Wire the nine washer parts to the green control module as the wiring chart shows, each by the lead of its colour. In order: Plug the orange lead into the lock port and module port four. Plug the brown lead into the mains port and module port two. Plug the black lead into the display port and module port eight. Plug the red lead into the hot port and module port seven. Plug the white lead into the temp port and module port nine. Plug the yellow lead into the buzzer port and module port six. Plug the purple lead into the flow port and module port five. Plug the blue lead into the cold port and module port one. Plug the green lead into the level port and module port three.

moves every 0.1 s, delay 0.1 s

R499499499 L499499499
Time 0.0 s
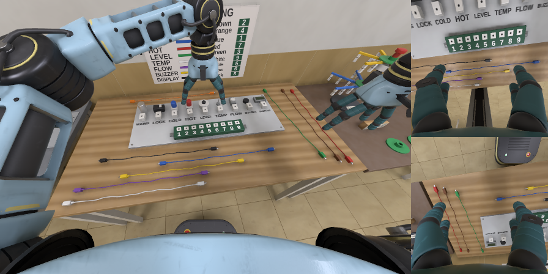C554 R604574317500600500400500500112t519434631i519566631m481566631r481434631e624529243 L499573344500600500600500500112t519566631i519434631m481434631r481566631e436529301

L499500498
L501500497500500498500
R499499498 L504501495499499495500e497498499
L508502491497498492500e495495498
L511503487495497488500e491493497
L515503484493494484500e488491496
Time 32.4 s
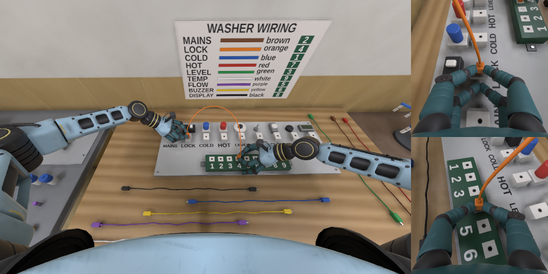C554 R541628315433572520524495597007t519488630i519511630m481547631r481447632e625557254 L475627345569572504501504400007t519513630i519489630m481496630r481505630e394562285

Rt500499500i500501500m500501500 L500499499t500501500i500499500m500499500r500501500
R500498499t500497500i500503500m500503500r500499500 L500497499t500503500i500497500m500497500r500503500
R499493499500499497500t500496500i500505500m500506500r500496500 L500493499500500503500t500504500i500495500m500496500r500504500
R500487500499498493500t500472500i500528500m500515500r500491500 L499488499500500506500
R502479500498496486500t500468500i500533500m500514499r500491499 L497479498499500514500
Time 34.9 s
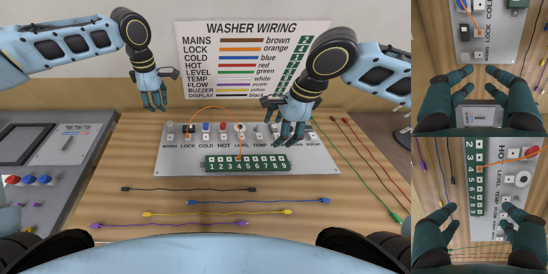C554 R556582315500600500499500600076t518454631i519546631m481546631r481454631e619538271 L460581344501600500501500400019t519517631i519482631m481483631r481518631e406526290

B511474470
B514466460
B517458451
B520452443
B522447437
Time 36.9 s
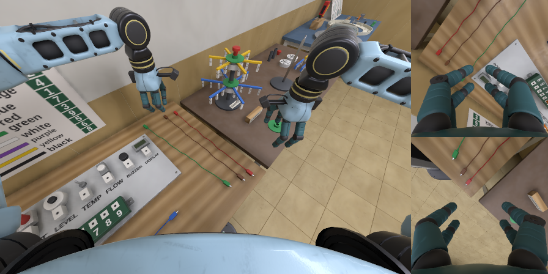C554 R555582315500600500499500600076t518454631i519546631m481546631r481454631e616538270 L459581343500600500501500400019t519517631i519482631m481483631r481518631e403526289

hold
hold
hold
hold
hold
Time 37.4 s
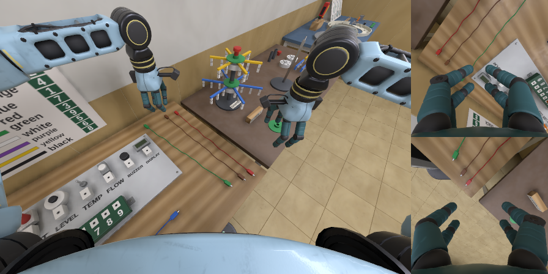C554 R556582315500600500499500600076t518454631i519546631m481546631r481454631e617538270 L459581344500600500501500400019t519517631i519482631m481483631r481518631e405526289

hold
hold
hold
hold
R493499492499504496500t500509500i500491500m500492500r500507500 L495499510501503503500
R485499486497509491500t500512500i500487500m500488500r500511500 L490499522503506506500
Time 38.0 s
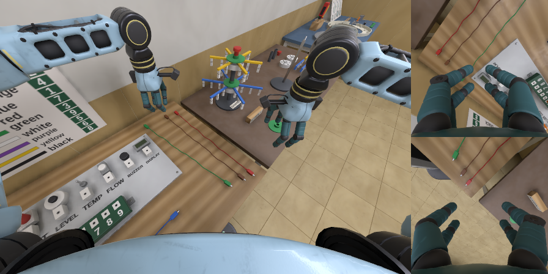C554 R556582315500600500499500600075t518454631i519546631m481546631r481454631e617538271 L459581344500600500501500400019t519517631i519482631m481483631r481518631e405526290

R479501481494514485500t500512500i500488500m500488500r500511500 L485500536505511512500
R477502480492518480500t500512500i500488500m500488500r500511500 L483502545507516518500
R476504480491520477500t500512500i500488500m500488500r500512500e457479539 L483504548509520523500
R477506481490522475500t500512500i500488500m500488500r500512500e450470535 L484506547511523526500e536498515
R478509482490524474500i500488500m500488500r500513500e444464530 L486508542512525528500
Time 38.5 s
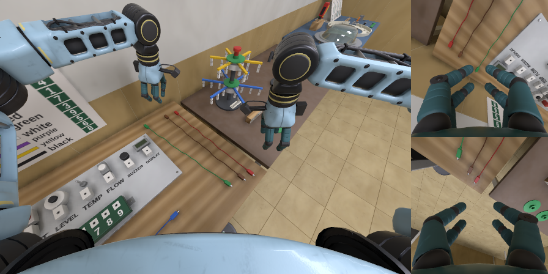C554 R548583307524596487523507597038t518474631i519528631m481528631r481470632e602530285 L453582361479597510480505402019t519517631i519482631m481482631r481518631e418527296

R480513484490525474500t500505500i500495500m500494500r500506500e439465525 L488511537512526529500
R481522486491525474500t500504500i500496500m500495500r500506500e437478524 L491521533512526529500
R483533489491524474500t500505499i500493498m500492498r500508498e440500526 L492533530512526528500
R485548491492520478500t500501500i500499500m500498500r500502500e448520526 L494548526511523525500
R488558492494516483500i500499500r500501500 L496560521509519520500e511537512
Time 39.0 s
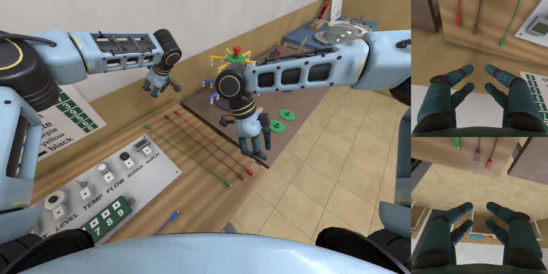C554 R540592301550577459559504580018t518483631i519517630m481517631r481482631e577524297 L448591378451579538443504418019t519518631i519482631m481482631r481518631e428530300

R492561493497510490500 L497563514506512513500e509544511
R495557494499505495500e483540514 L498559508e507547508
R497547495e491535509 L498549504e506540505
R499537496 L499539501e507531504
R500523498 L499524500
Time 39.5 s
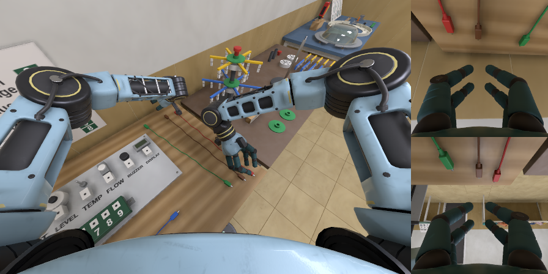C554 R537616298554567449569500572019t518482631i519518631m481518631r481482631e568539302 L446615383446568549433500426019t519518631i519482631m481482631r481518631e431547303

R500511498 L500512499
R500503499
hold
hold
L500499499
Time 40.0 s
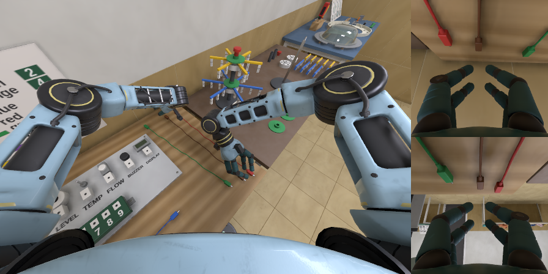C554 R537620298553568450569500573019t518482631i519518631m481518631r481482631e567541303 L446621384446568550432500426019t519518631i519482631m481482631r481518631e431549303

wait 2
R501508499 L501508499500501500500
R502517499500499501500 L503517499
R503524500 L503525499500501500500
R502526500 L503526499500501500500
R501523499 L502522499
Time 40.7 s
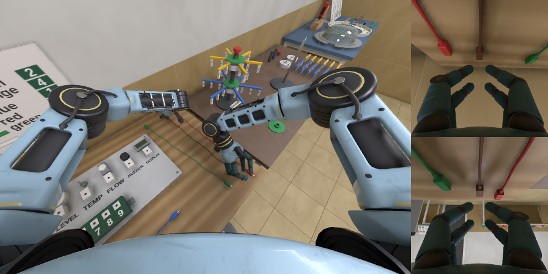C554 R537627298553568450568500573019t518482631i519518631m481518631r481482631e566545303 L447628384447568550432500427019t519518631i519482631m481482631r481518631e433554303

R500518498 L501517498
R500511499 L500510498
hold
hold
hold
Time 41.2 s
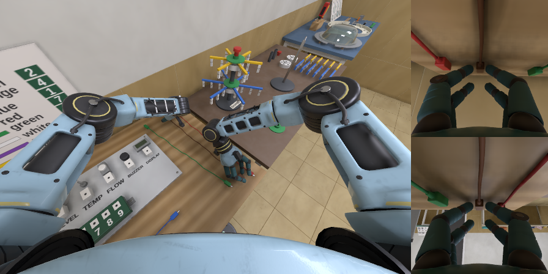C554 R537632298553568450568500573019t518482631i519518631m481518631r481482631e565549304 L447633384447568550431500427019t519518631i519482631m481482631r481518631e435557303

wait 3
R501499499t500505500i500496500m500495500r500505500 Lt500495500i500504500m500504500r500496500
hold
R501499499t500505500i500496500m500494500r500505500 L499500499t500495500i500504500
Rt500505500i500496500m500495500r500505500 Lt500495500i500504500m500504500r500496500
Rt500504499i500495499m500494498r500506498 Lt500501500i500499500m500504500
Rt500512494i500481491m500482491r500518491 Lt500501500r500496501
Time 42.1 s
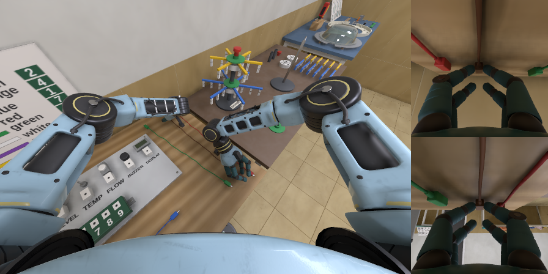C554 R538632298553569450568500573011t518487632i519515631m481511631r481488631e566548304 L447633384447568550431500427011t519512631i519485631m481487631r481513631e435557303

Rt500519490i500470483m500473484r500527484 Lm500504501r500496501
Rt500515492i500474486m500481489r500519489 Li500501500m500504501r500496501
Rt500515493i500475487 Lm500504500r500495500
Rm500483490 Lt500498499i500502499m500502499r500498499
Lt500489495i500516493m500514492r500485492
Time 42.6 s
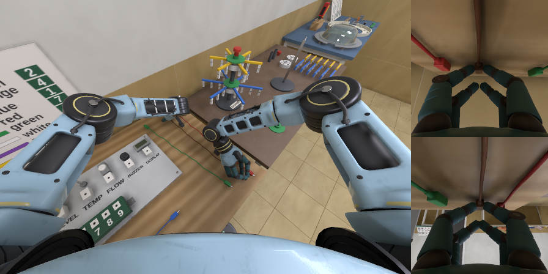C554 R538632298553568450568500573008t518489630i519513631m481505628r481495628e566548304 L447633384447568550431500427013t519514631i519484631m481492631r481508632e435557303

Lt500480490i500528485m500526483r500473483
Lt500476487i500535478m500533476r500467476
hold
Lm500531477
Lt500479488
hold
Rt500514494i500476488m500483491r500517491
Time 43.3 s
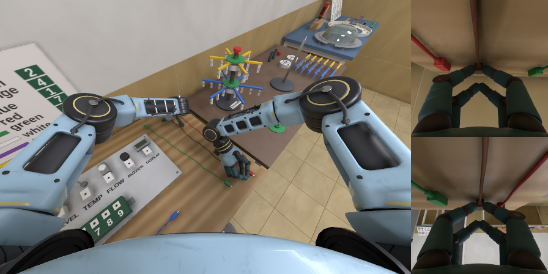C554 R538632298553568450568500573008t518489630i519513631m481505628r481495628e566548304 L447633384447568550431500427007t519510630i519487630m481495629r481505630e435557303

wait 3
R500500499i500477488m500484491r500516491
Rt500513494 L500500498
R500501499i500477489r500515492
hold
L500500499
hold
hold
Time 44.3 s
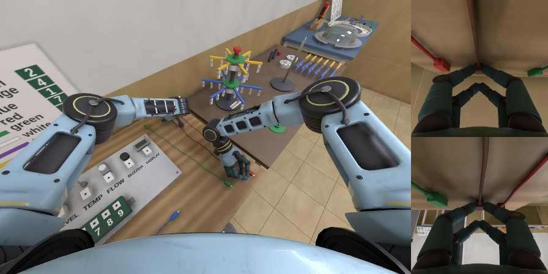C554 R538633298553568450568500573008t518489630i519513631m481505629r481495629e565549304 L447633384447568550431500427007t519510630i519487630m481495629r481505630e435558303

hold
R501501499
Ri500478489m500485492
R501502499
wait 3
R500502499
hold
hold
R501500499t501510496i500482492m500488494r500512494
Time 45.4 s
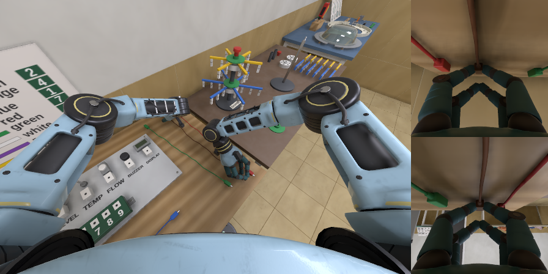C554 R538633298553569450568500573008t518489630i519513630m481505629r481495629e565549304 L447633384447568550431500427007t519510630i519487630m481495629r481505630e435558303

R501498499t500503499i500494498m500496498r500504498
Rt500499500i500501500m500501500r500499500
Rt500497500i500503500m500503500r500497500
Rt500496500i500505500m500504500r500496500
R500499499
Ri500502500m500506501r500495501 Lt499479489i500535477
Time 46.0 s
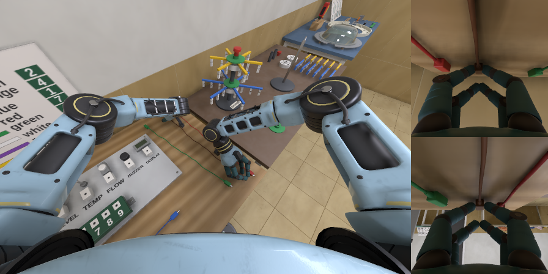C554 R538632298553569450568500573016t518484631i519517631m481509629r481491629e566549304 L447633384447568550431500427007t519510630i519487630m481495629r481505630e435558303

Rt500499500m500506501r500494501
Rt500499500m500506501r500494501
Rm500505501r500495501
hold
Rm500502501r500498501
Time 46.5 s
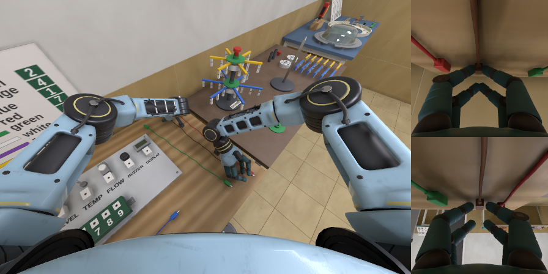C554 R538632298553568450568500573019t518483631i519518631m481517630r481484630e566548304 L447633384447568550431500427007t518510630i519487630m481495629r481505630e435558303

hold
Rt500499500
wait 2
R501500500t500504500i500496500m500495500r500505500
hold
Rt500504500i500496500m500495500r500505500
Rt500504500i500496500m500495500r500505500
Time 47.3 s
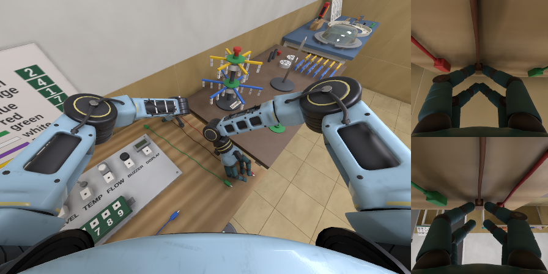C554 R538632298553568450568500573013t518486631i519515631m481513631r481487631e566549304 L447633384447568550431500427007t518510630i519487630m481495629r481505630e435558303

Rt500504500i500496500
Rt500504498i500493497m500493497r500507497
Rt500512494i500480490m500482490r500518490
Rt500518490i500471483m500474484r500526484
R500500499t500517491i500474485m500479487r500521487
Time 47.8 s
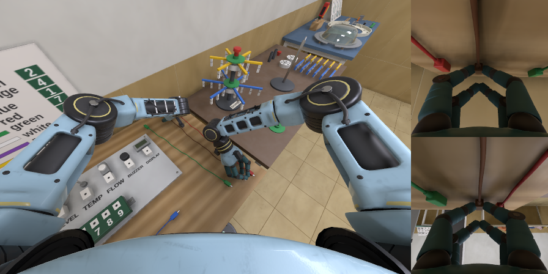C554 R538632298553568450568500573008t518488630i519512630m481505628r481495628e566549304 L447633384447568550431500427007t518510630i519487630m481495629r481505630e435558303

R500501499t501518491i500472484m500478486r500522486
Ri500471482m500477485r500523485
Rt500519491i500470482m500476485
hold
hold
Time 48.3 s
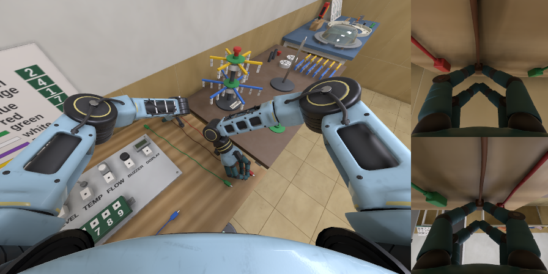C554 R538633298553568450568500573007t518489630i519512630m481505628r481495628e566549304 L447633384447568550431500427007t518510630i519487630m481495629r481505630e435558303

Rt500517492m500510502r500490502
Rm500512503r500488503
Rm500514504r500486504
Rm500514504r500486504
Rm500515503r500485503
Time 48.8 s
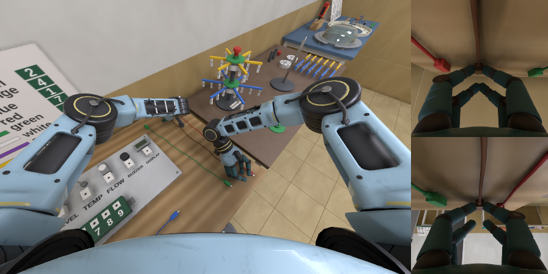C554 R538633298553569450568500573007t518488630i519512630m481518632r481482632e566549304 L447633384447568550431500427007t518510630i519487630m481495629r481505630e435558303

Rm500515502r500485502 Lt501480490i499535477
Rm500515501r500485501 Li499535477
Rm500515500r500485500 Li499535477
Rm500515499r500485499 Lt500479489i499535477
Rm500515499r500485499 Li499535477
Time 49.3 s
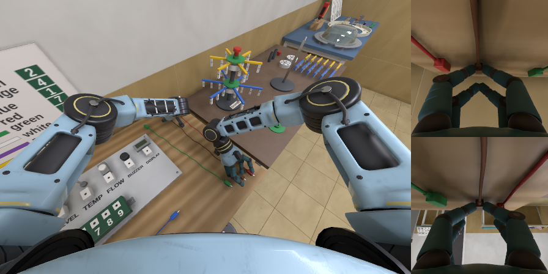C554 R538633298553569450568500573007t518488630i519512630m481540634r481460634e566549304 L447633384447568550431500427007t519510630i519487630m481495629r481505630e435558303

Rm500513499r500485498 Li499535477
Rm500509499r500485497 Li499535477
Li499535477
Li499535477
R500495499 L500494499i499535477
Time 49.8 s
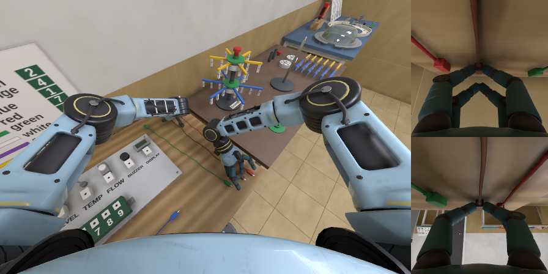C554 R538633298553569450568500573007t518488630i519512630m481553633r481442631e566549304 L447633384447568550431500427007t519510630i519487630m481495629r481505630e435558303

R500486499 L500484499i499535477
R501471500 L499469498i499535477
R502455501500499500500e508472497 L498453497501499500500i499535477
R505444505505497501500 L493443493499496496500i499535477
R509440510512494504500 L486440489497493488500i499535477
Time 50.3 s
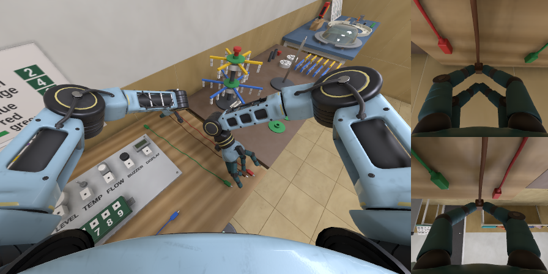C554 R539619299553570452567499574007t518488630i519512630m481553632r481441630e569539302 L446619383447569550432501427007t519510630i519487630m481495629r481505630e429549303

R512444515521491508500 L480443483494490479500i499535477
R512451519528488512500 L475450477493488471500
R509460519531486515500 L473458473492489467500e443481472
R505468518530486517500 L474467471493490467500
R500474516529485519500e542480467 L475473468493492466500
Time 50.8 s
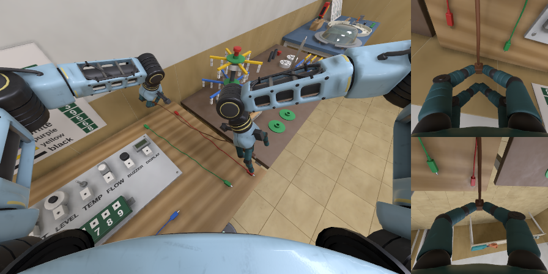C554 R543600308543590492556480581007t518488630i519512630m481553632r481441630e587521292 L437600374473589536447517417007t519510630i519487630m481495629r481505630e406538293

R496479516528483523500e545489465 L476477465493492465500
R492482516527481525500 L477479465493493465500
R490484515524481527500 L480483465493494466500
R488487514520481528500 L484486467493495467500
R486490513517481528500 L487489468492495468500
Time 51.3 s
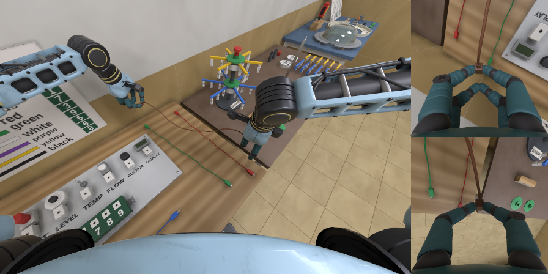C554 R538592317504594535544467584007t518488630i519512630m481553632r481441630e608521276 L429592359517595526468530410007t519510630i519487630m481495629r481505630e386541276

R482493512513480530500 L489492469491495469500
R478496510509480532500 L491495468490495469500
R473499509504480533500 L497499470488495468500
R468503509500481534500 L506502474486494468500
R463504506493484529500e500513507 L519503486483492473500
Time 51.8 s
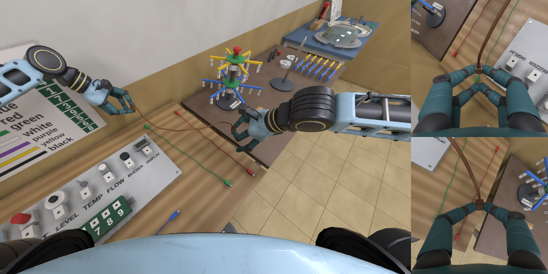C554 R526590321452578539532474591007t518488630i519512630m481553632r481441630e620536265 L427590346557581515489526404007t519510630i519487630m481495629r481505630e378547263

R458503501485488520500e485499527 L532503500479491482500e511501522
R460501497482492511500e478491534 L540501511479493491500
R468500497485496506500 L539500517484496497500
R480499497490499503500 L530499514491499499500
L518499507
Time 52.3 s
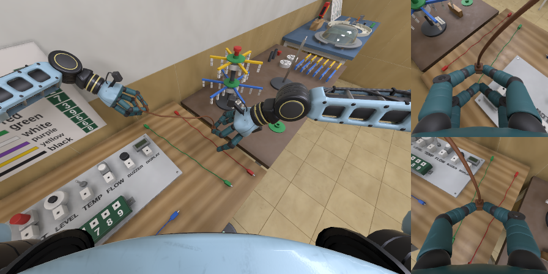C554 R511590321434573518524498597007t518488630i519512630m481553632r481441630e614534275 L442590349568573501500501400007t519510630i519487630m481495629r481505630e385547274

hold
L502499499
hold
hold
hold
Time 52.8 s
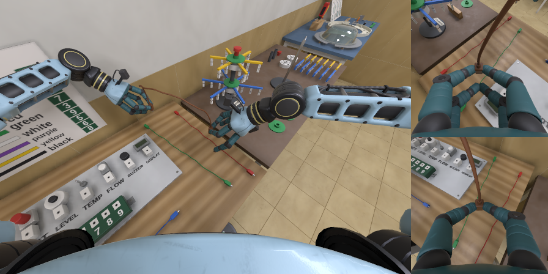C554 R510590321434573517524500597007t518488630i519512630m481553632r481441630e613534276 L443590350568573500500500400007t519510630i519487630m481495629r481505630e386547276

hold
R501500499
R502500499
hold
hold
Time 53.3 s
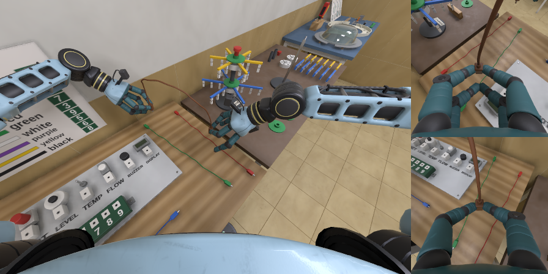C554 R511590321434573517524500597007t518488630i519512630m481553632r481441630e613535276 L443590350568573500500500400007t519510630i519487630m481495629r481505630e386547276

hold
hold
hold
hold
B499502502
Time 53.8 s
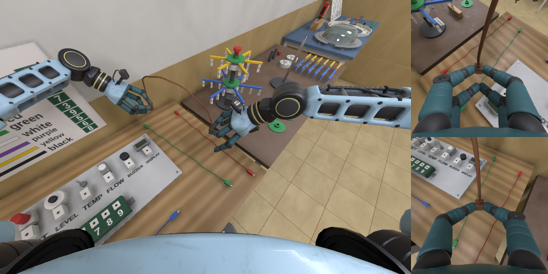C554 R511590321434573516524500597007t518488630i519512630m481553632r481441630e613535276 L443590350568573500500500400007t519510630i519487630m481495629r481505630e386547276

B495507509
B489514519
R497498497 Li499535476 B483522530
B478529539
B473535547
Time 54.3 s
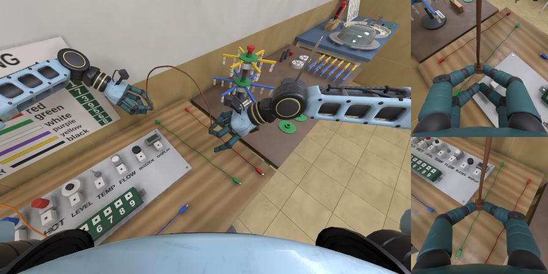C554 R510590320434573516524500597007t518488630i519512630m481553632r481441630e612534275 L443590350568573500500500400007t519510630i519487630m481495629r481505630e384547275

B468540554
B464545561
B461548566
B459550570
B457552572
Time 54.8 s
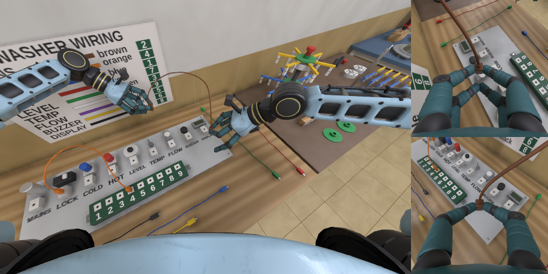C554 R511590320434573516524500597007t518488630i519512630m481553632r481441630e613534275 L443590350568573500500500400007t519510630i519487630m481495629r481505630e385547275

B457552572
B458552571
B459550570
B461548566
Lt500478488i500534479 B464544561
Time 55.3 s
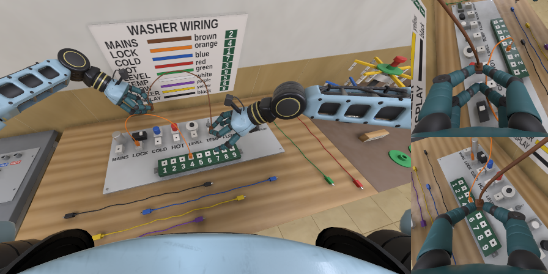C554 R511590320434573516524500597007t518488630i519512630m481553632r481441630e614535275 L444590350568573500500500400007t519510630i519487630m481495629r481505630e386547275

B468540554
B473534547
L503499500 B478528539
B483522530
B489515519
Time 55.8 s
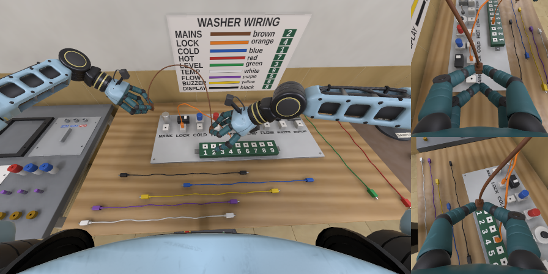C554 R511590321434573517524500597007t518488630i519512630m481553632r481441630e614535276 L444590350568573500500501400007t519510630i519487630m481495629r481505630e387547277

B495507509
hold
hold
hold
hold
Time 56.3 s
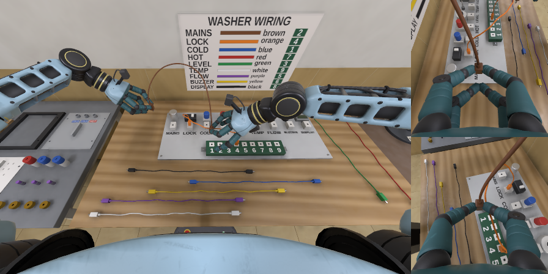C554 R510590321434573516524500597007t518488630i519512630m481553632r481441630e613535275 L443590350568573500500500400007t519510630i519487630m481495629r481505630e385547276

hold
hold
hold
hold
hold
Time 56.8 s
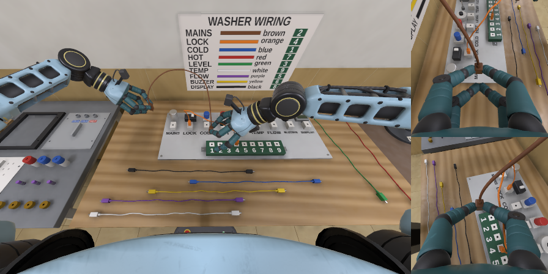C554 R511590321434573516524500597007t518488630i519512630m481553632r481441630e613535276 L443590350568573500500500400007t519510630i519487630m481495629r481505630e386547276

hold
hold
hold
hold
hold
hold
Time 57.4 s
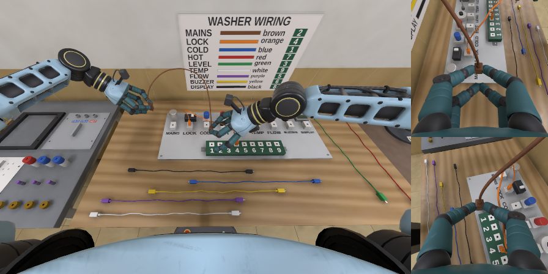C554 R511590321434573516524500597007t518488630i519512630m481553632r481441630e613535276 L443590350568573500500500400007t519510630i519487630m481495629r481505630e386547276

hold
hold
R508504506 L507504506
R515511513 L515510514501500500500
R523520521501500501500 L522520522502500499500
R526529524502500501500 L525529526
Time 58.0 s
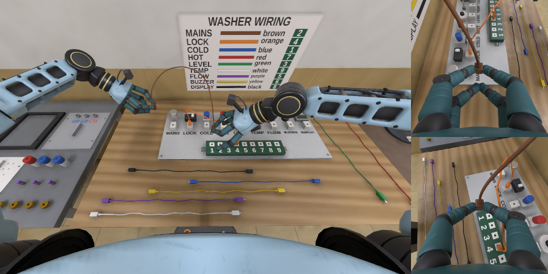C554 R515593325434573516524500597007t518488630i519512630m481553632r481441630e615537275 L447593354568573501500501400007t519510630i519487630m481495629r481505630e389548280

R525538522502500501500 L523538524502499499500
R520543517 L519544519502499499500
R513540511501500500500 L512541511
R507532505e498510505 L506534505
R503519501 L502521501
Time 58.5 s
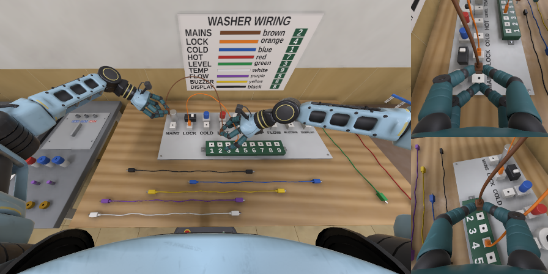C554 R522610332433572517524499597007t518488630i519512630m481553632r481441630e615546275 L455610362570572502500502400007t519510630i519487630m481495629r481505630e397556288

R501509499
hold
hold
hold
hold
